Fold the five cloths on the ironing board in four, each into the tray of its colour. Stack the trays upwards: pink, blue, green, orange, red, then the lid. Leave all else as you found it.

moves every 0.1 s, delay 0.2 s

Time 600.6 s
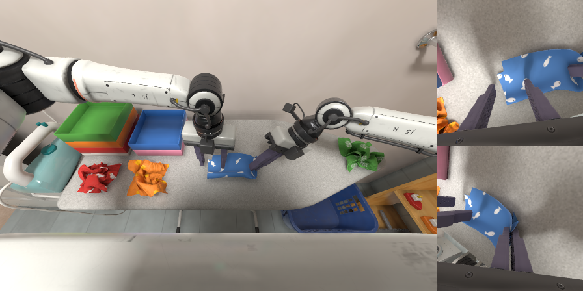C555 R532620306448585491584552512004e627550269 L498616307502600499599498486059e423537301 E500555

L503510500501490500500
L502512500501492500500
L501511500
L500507501500499500500
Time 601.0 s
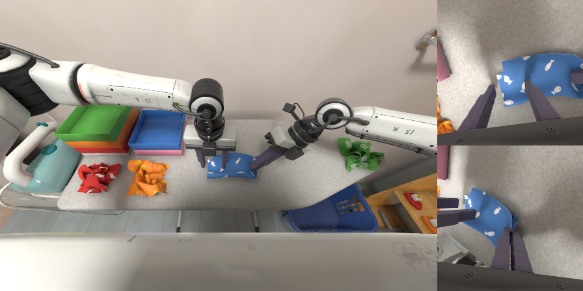C555 R532620306448585491584552512004e627550269 L499619307502600500600498496059e424539301 E500555

hold
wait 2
L500501500
L500502500
L500503500
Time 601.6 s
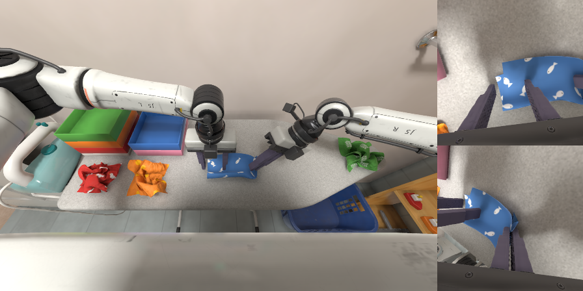C555 R532620306448585491584552512004e627550270 L499621307502600500600498497059e424540302 E500555

L500504500
L500504499
L500504499
hold
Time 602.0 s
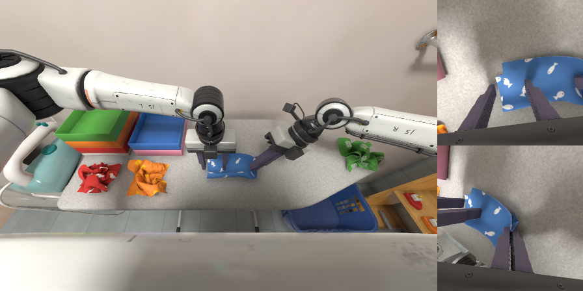C555 R532620306448585491584552512004e627550270 L499622308502600501600498497058e424540302 E500555

hold
L501504500499500501492
L503504499
L504504499500500500484
L503503500
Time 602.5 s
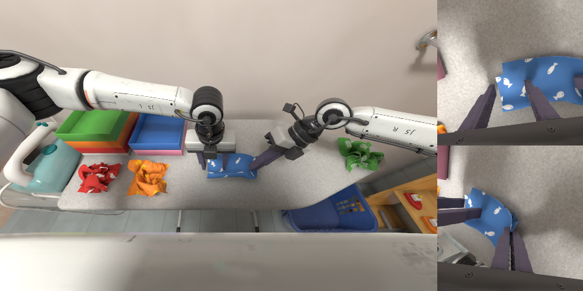C555 R532620306448585491584552512004e628550270 L499622308502600500600498497057e425541302 E500555

L503503500499500501490
L504503499
L503504499500500500500
hold
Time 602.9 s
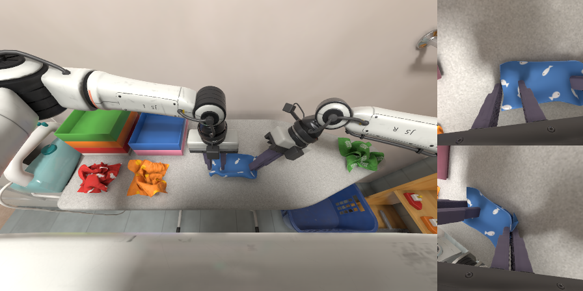C555 R532620306448585491584552512004e627550270 L501622308502600500600498497033e426541302 E500555

hold
hold
L502503499499500500494
L504503499
L506503499499501500490
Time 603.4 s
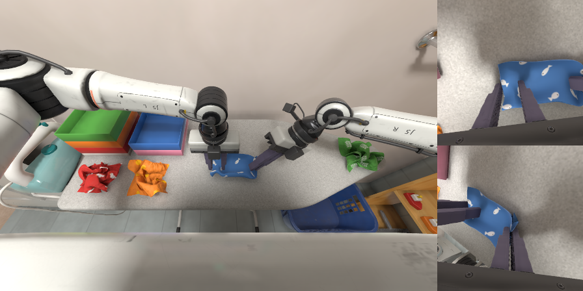C555 R532620306448585491584552512004e628550270 L501622308503600501600497498033e426541302 E500555

L506502499500501499490
L504502500500500499490
L505503500
L505502499499500499493
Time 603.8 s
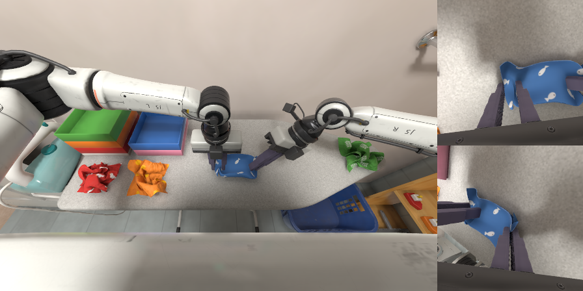C555 R532620306448585491584552512004e627550270 L503622307504600501600496497015e427541302 E500555

L505502499499500499493
L503503499
L502503499500501499495
hold
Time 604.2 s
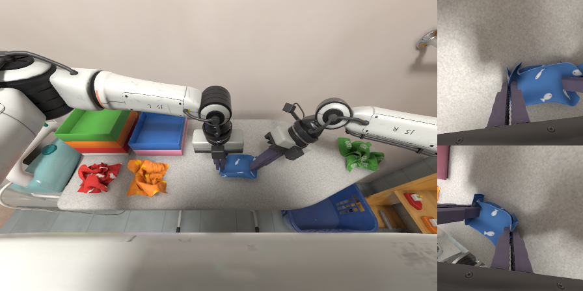C555 R532620306448585491584552512004e627550270 L505622307504600500600496498005e428541302 E500555

hold
hold
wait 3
R500490501502502500500 L501491499499499498500
R499480503504505499500 L501479500499499496500
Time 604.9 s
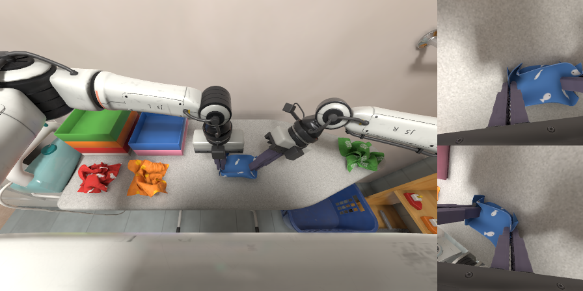C555 R532620306448585491584552512004e627550270 L505622308505600501600495497004e428541302 E500555

R497476504504505498500 L499472502499499496500
R495476504503504497500 L498472503499499496500
R492475506501503497500 L495472506500499495500
R489473508499502497500 L491472508500499495500
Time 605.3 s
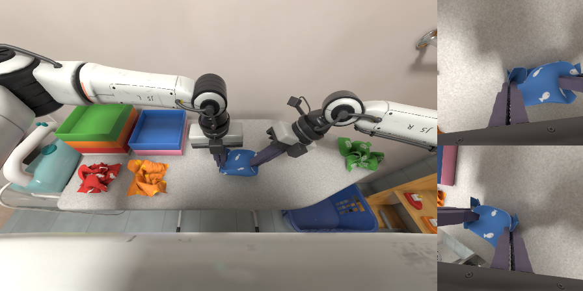C555 R531611307450587499586549509004e628547269 L505611308511599499599489499003e423537301 E500555

R485473511499501497500 L486472511500500495500
R482474514499501497500 L482472513500500495500
R480477514499502497500 L479476513499499495500
R478481515499502497500 L478480513499499495500
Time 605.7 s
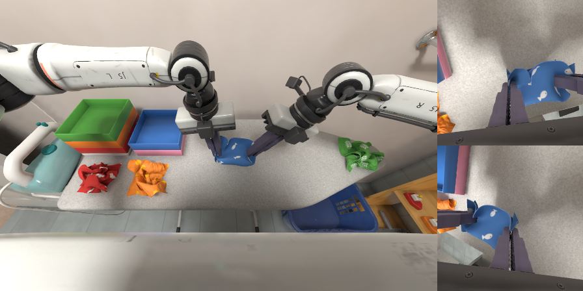C555 R525600311454589500589546507004e622542278 L500600312518598500598482499003e413533297 E500555

R476487515499502497500e474487524 L477485514500500495500
R475491514500501498500 L475490514500500496500
R472494514500501498500 L473492514500500497500
R470494515500501498500 L470493515500500498500
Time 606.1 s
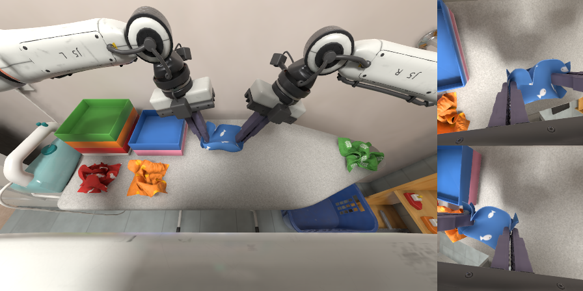C555 R514593318458591499591542503004e611538288 L489592318526597499597474500003e401534292 E500555

R467494516500501498500 L467493516500500498500
R465495515500501498500 L465494515500500497500
R464496515500501498500 L465495514500499497500
R463497514501501498500 L464496514500499498500
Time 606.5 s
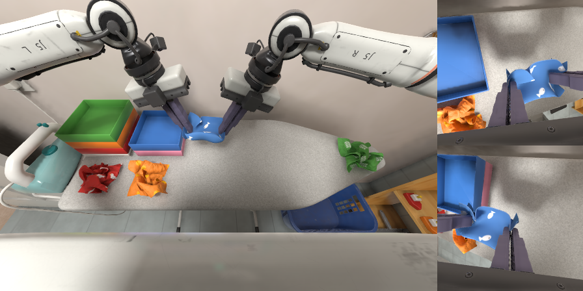C555 R500591325462592499592538502004e595535298 L475589325530595499595470500003e392535285 E500555

R464498513501501498500 L465497514500500498500
R465499512500501498500 L465498512500500497500
R464500512500501498500 L464500511500500498500
R462502511 L462501511500500498500
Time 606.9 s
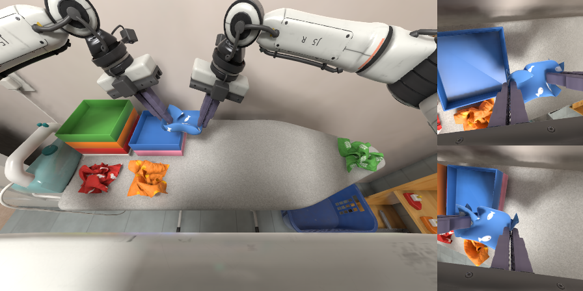C555 R486590330465594499594535501004e577533303 L461588330533594500594467501003e385537278 E500555

R461503511501500499500 L460501511
R461505511 L460501510500500499500e491499487
R464506509e456499497 L464502509500500498500e491499490
R468507508501501499500 L469502507
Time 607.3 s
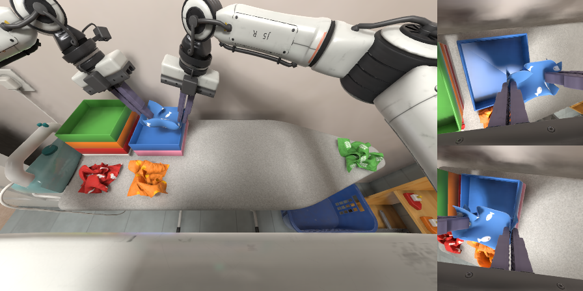C555 R467590335467594499594533501004e557533304 L442588335536593499593464501003e380537272 E500555

R475507506 L478503505500500499500
R481511503 L486505503500500499500
R487515503500500500500 L494508502
R491520501 L499512501
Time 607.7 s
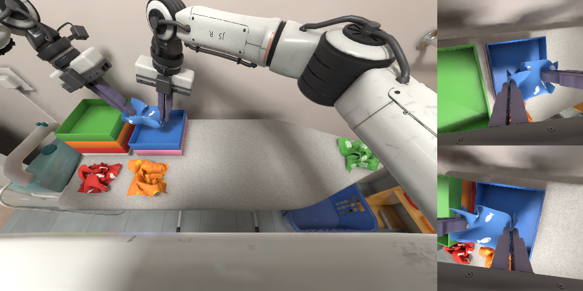C555 R456593337469595500595531500004e542534301 L432589338538592499592462501003e378538269 E500555

R494525500 L502517500
R497525500 L504518499
R498516500 L503512500
R500505500
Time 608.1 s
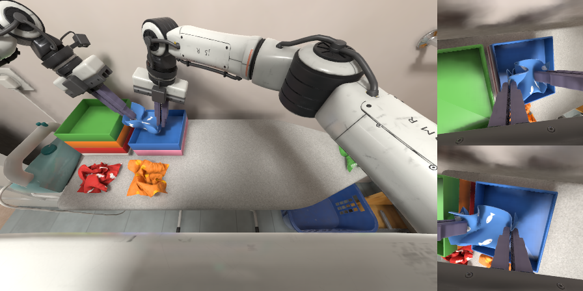C555 R453603338469595499595531500004e538539300 L432595338538592499592462501003e378540269 E500555

R500501500
hold
R500500500 L500499500500500499500
hold
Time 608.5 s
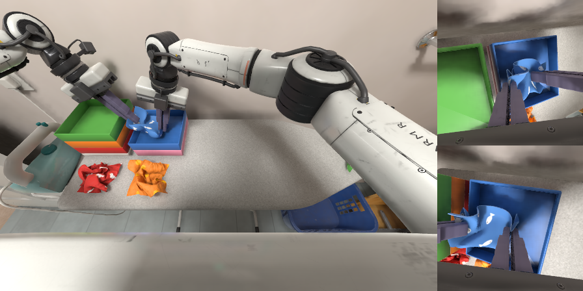C555 R452605338469595500595531500004e538540300 L432597338538592499592462501003e378541269 E500555

R501499500500500500509
R503499500
R506500500500500500525
R507500500
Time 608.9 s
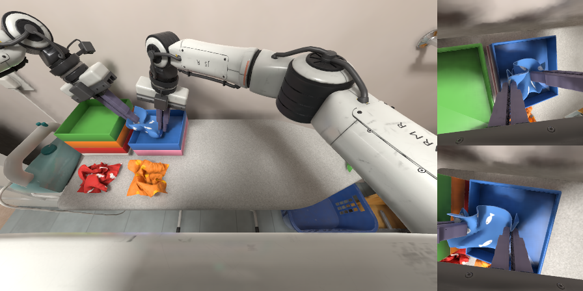C555 R453605338469595500595531500008e539540300 L432596338539592500592461501003e378541269 E500555

R508499500500500500516
R508498500
R508498500
R507497500
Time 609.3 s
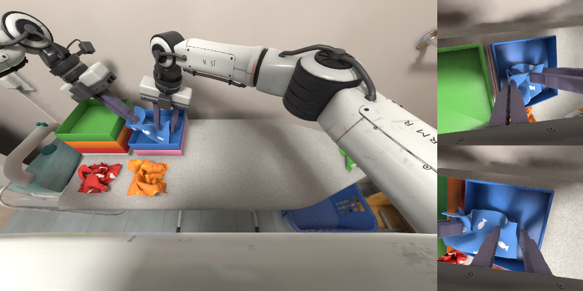C555 R456605338468595500595532501045e543539302 L432596338539592499592461501003e378541269 E500555

R505495500
R504493500
R504492500
R503492500
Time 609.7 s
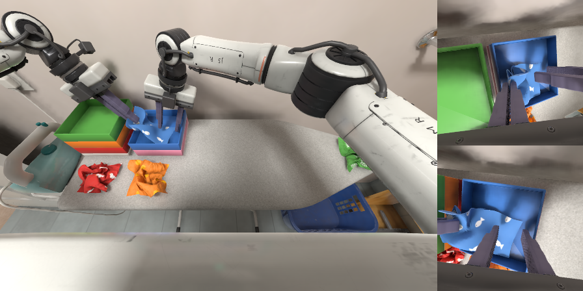C555 R459603338468595500595532501045e546538302 L432596338539592499592461501003e378541269 E500555

R502491500
R501491500
R501492500
hold
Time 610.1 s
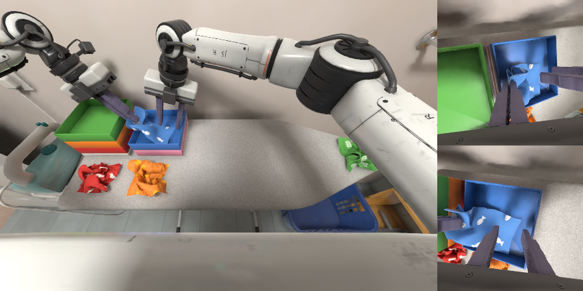C555 R460599338468595500595532501045e547536303 L432596338539592499592461501003e378541269 E500555

hold
hold
R513494498500500499500
R527487496500500497500
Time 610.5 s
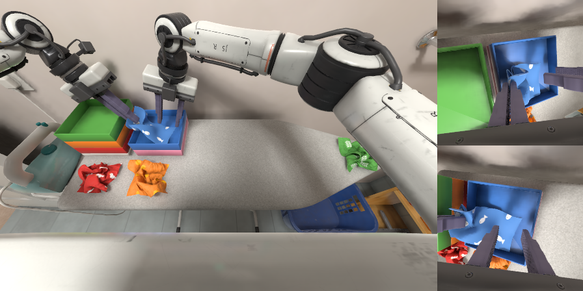C555 R460598338469595500595531501045e547536303 L432596338539592499592461501003e378541269 E500555

R535484495500500497500
R536485494500500497500
R538486494500500496500 L500501500501500500500
R540487493499500496500 L500500500501500501500
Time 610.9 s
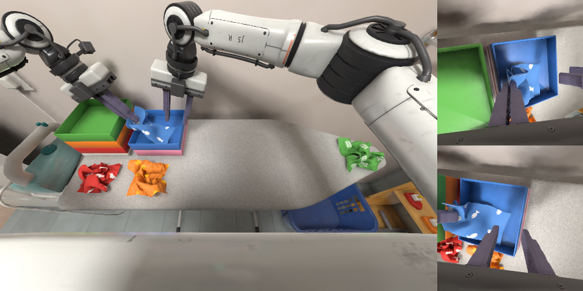C555 R471593336472596500596528500045e560531304 L432596338539592499592461501003e378541269 E500555

R543487492499500497500 L499500500500501504500
R546488492500500498500 L500501500500502507500
R549490492500500498500 L501501500501502509500
R549491491499500498500 L502500499501502511500
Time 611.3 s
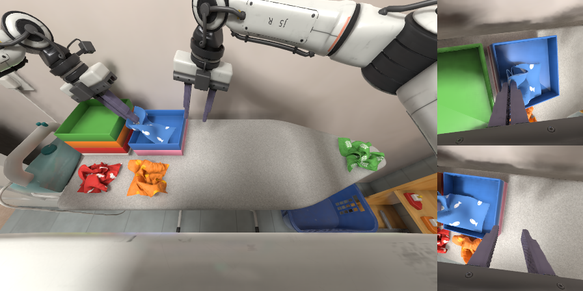C555 R492586333476597501597524500045e577528302 L432597338534594500594466499003e379540270 E500555

R548493491499500497500e537493487 L502500499501502512500
R545495492 L503500499501502512500
R542498492499500498500 L503501498500503513500
R540500492499500498500 L504501499500503515500
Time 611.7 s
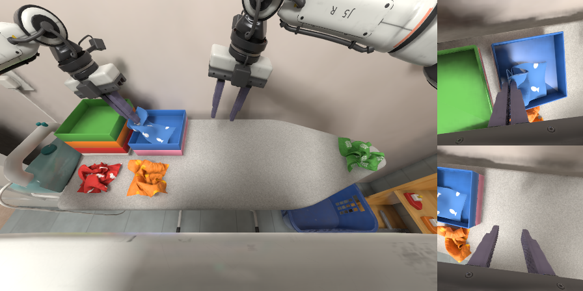C555 R513583329479598501598521500045e595526296 L433597337517599500598483496003e381538274 E500555

R537500493499500498500 L504501499500502516500
R535500493500499498500 L505501499500502515500e517490517
R532500493500500498500 L505501498500502515500
R530500494 L506501498500502515500
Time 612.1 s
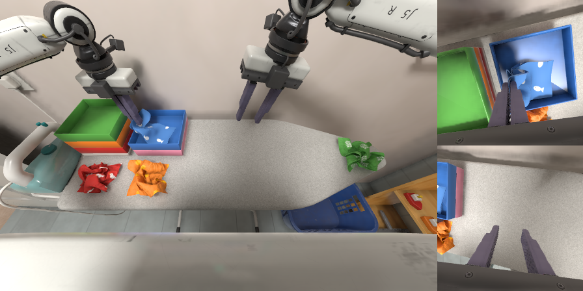C555 R530583326481598500598519500045e607527289 L435597337495600500600505492003e388534281 E500555

R528500495499500499500 L506501498500502515500
R525500496 L506501498500501514500
R523500496500500499500 L507502498499501513500e524491516
R521500496 L507503498499501513500e526486515
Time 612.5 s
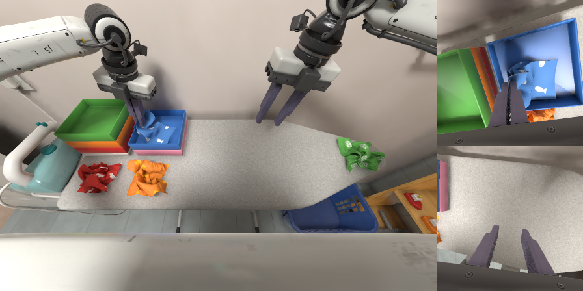C555 R542582323482598500598518500045e616528283 L437598336473596500596527489003e397532288 E500555

R519500497 L507502498500501512500e526484513
R517500497 L507503498500501512500e527486512
R515500498 L507503498499501511500e528487511
R512501498 L507502499499501510500e526489509
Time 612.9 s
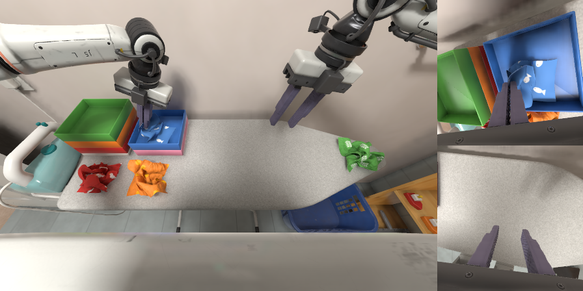C555 R550582322483598500598517500045e621529278 L440599335457590500590543488003e409526295 E500555

R507500499 L504501499e516493505
hold
L500501500500500500500
L500500500
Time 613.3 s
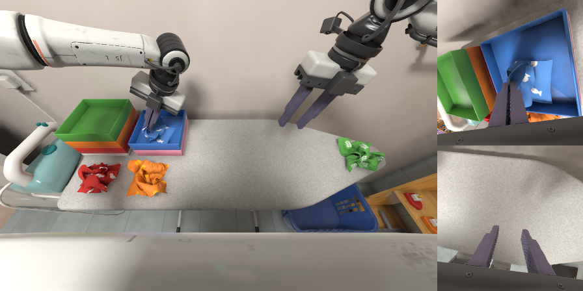C555 R554583322483598500598517500045e623530275 L442599335447585500584552487003e416522297 E500555

hold
L500500500
hold
L500499500
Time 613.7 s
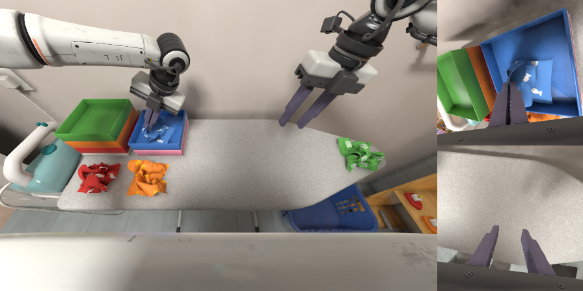C555 R554582322483599500599517500045e623530275 L442600335447585500584553487003e416522297 E500555

L498493500502501503500e504490499
L496487501504502506500e507480497
L496483501505503507500
L496482500505503508500
L497482501504502510500e514484499
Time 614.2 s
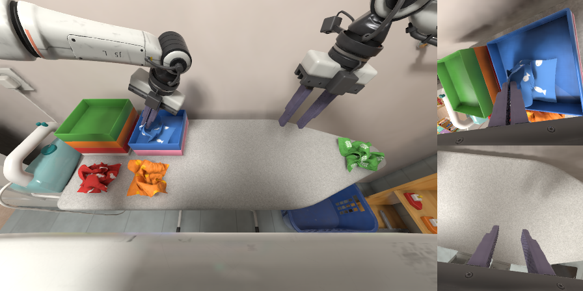C555 R554583322483599500599517500045e623530276 L441594335440580507579560487003e418517296 E500555

L498482501503501511500e521481499
L500482500503500511500e522486500
L501484500502500511500e520492501
L501485500502500510500e521493502
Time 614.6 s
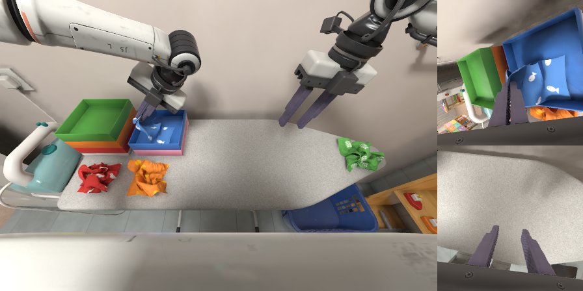C555 R554583322483599500599517500045e623530276 L440587335430571511570571489003e425510296 E500555

R500500500 L502488500501500509500e519493501
L502494500501500505500e512496500
L500498500
hold
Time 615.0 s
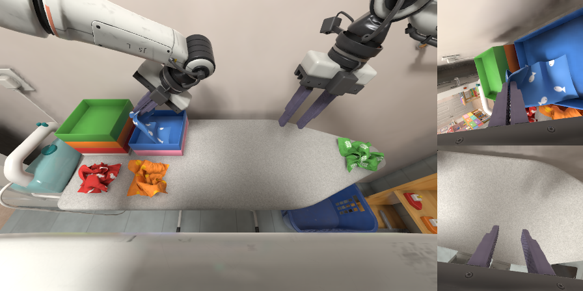C555 R554583321483599500599517500045e623530275 L441582335422561512561579491003e433508296 E500555

hold
hold
hold
L498503502500499503500
L495506504500498505500
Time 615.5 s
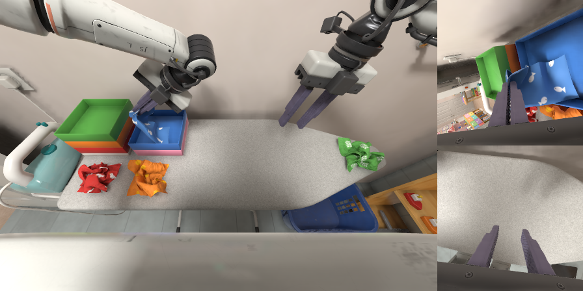C555 R554583322483599500599517500045e623530275 L441582335422561512561579491003e433507296 E500555

L494508505501498506500
L494508505501498507500
L495509505501498507500
L497511503501498506500
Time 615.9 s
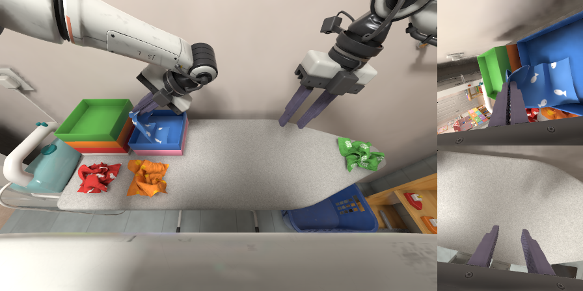C555 R554583322483599500599517500045e623530275 L438585337417554510554584493003e437512298 E500555

L499511502501499506500
L499511502501500505500
L500511502501501505500
L500511501500501504500
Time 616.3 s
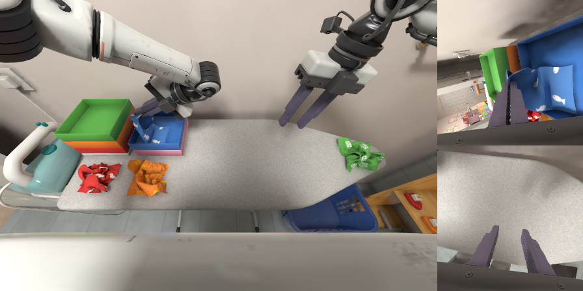C555 R554583322483599500599517500045e623530275 L437589338412547509547588495003e442517301 E500555

L500510500500500504500
L501509501501500503500
L501506500500500502500
hold
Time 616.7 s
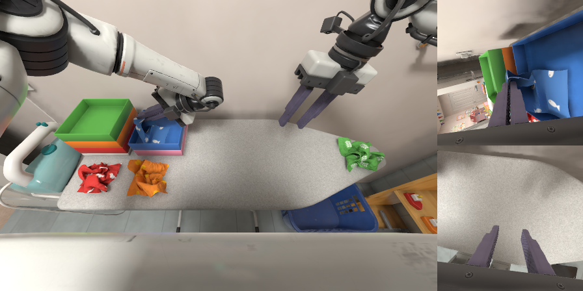C555 R554583322483599500599517500045e623530275 L437594339409541509541591496003e446522302 E500555

hold
L503501499
L507502497
L509504496500501499500
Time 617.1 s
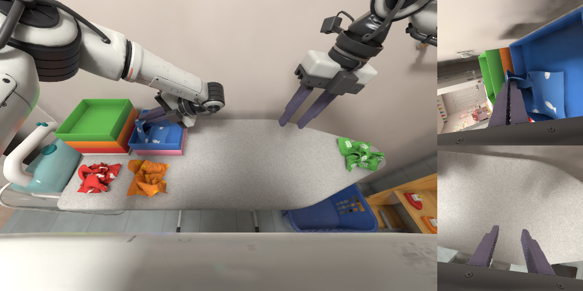C555 R554583322483599500599517500045e623530275 L438595338409541509541591495003e447523302 E500555

L509505495
L509506495500501497500
L510507495500501496500
L509507496500501496500
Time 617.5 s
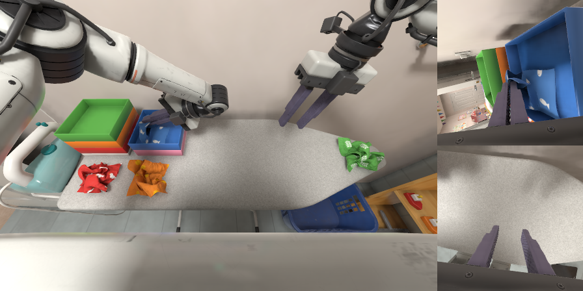C555 R554583322483599500599517500045e623530275 L442597336410543511543590495003e448524302 E500555

L509508496499501496500
L508508496499501496500
L506507497500500497500
L504504499
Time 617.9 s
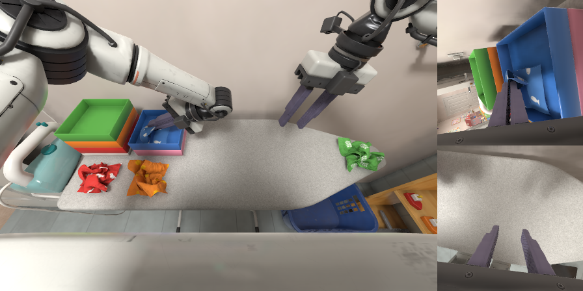C555 R554583322483599500599517500045e623530275 L446600335413548512548588494003e448524302 E500555

L502502500
hold
hold
L500501499500497499500
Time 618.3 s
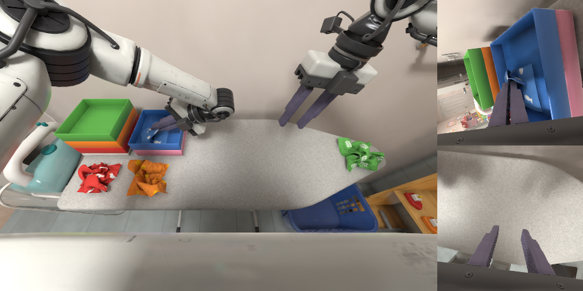C555 R554583322483599500599517500045e623530275 L447601334414550511549587494003e448525302 E500555

L501502499499493498500
L502503499499492497500
L502503499500492497500
L501503499500492498500
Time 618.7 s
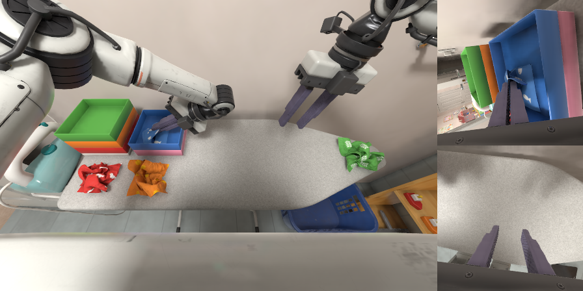C555 R554583322483599500599517500045e623530275 L448602334415553503553585498003e449526303 E500555

L502503499500492498500
hold
hold
hold
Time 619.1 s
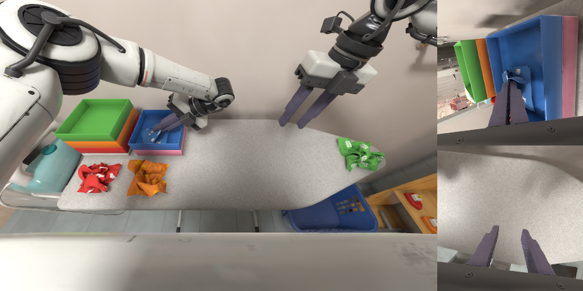C555 R554583322483599500599517500045e623530275 L448603333416554495554584502003e449529303 E500555

hold
L499500501500500500519
hold
L500500500
hold
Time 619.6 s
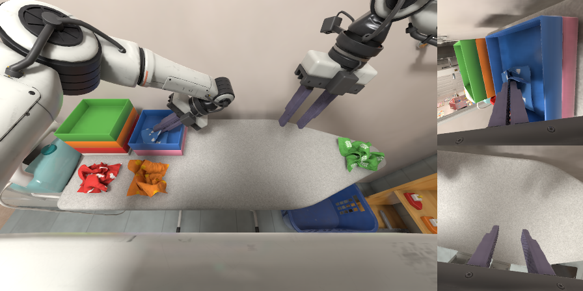C555 R554583322483599500599517500045e623530275 L448603334416554496554584502003e449528303 E500555

hold
hold
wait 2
L505498500500499500500
L510495501
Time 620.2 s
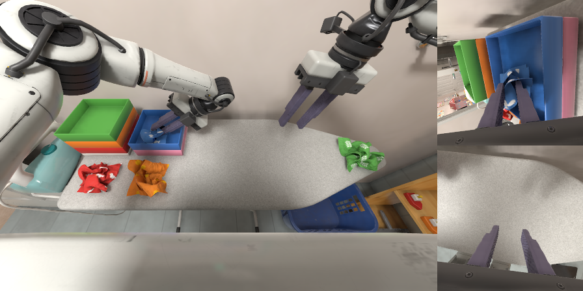C555 R554583322483599500599517500045e623530275 L448603334416554496554584502022e449528303 E500555

L512492501
L512491501501500499500
L514491501501500498500
L515490500500500496500
